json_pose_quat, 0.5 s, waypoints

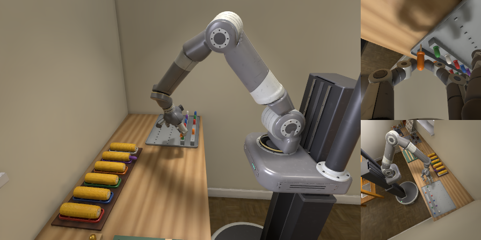R 446 -273 129, -33 -34 -88, 57 -81 10, 11, tips 0 -19 176, 30 108 170, 0 16 178, -30 102 173. Base. Camera 413 692 660, 4 -90 -43, -100 -4 1
{"arm": {"position": [0.446, -0.273, 0.129], "rotation": [0.118, 0.928, 0.281, -0.215], "gripper": 0.011, "thumb": [0.000, -0.019, 0.176], "index": [0.030, 0.108, 0.170], "middle": [0.000, 0.016, 0.178], "ring": [-0.030, 0.102, 0.173]}, "base": [0.000, 0.000, 0.000]}

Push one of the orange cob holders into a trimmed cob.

{"arm": {"position": [0.534, -0.169, 0.117], "rotation": [0.094, 0.982, 0.154, 0.046], "gripper": 0.000, "thumb": [0.000, -0.011, 0.172], "index": [0.030, 0.103, 0.173], "middle": [0.000, 0.001, 0.172], "ring": [-0.030, 0.095, 0.176]}}
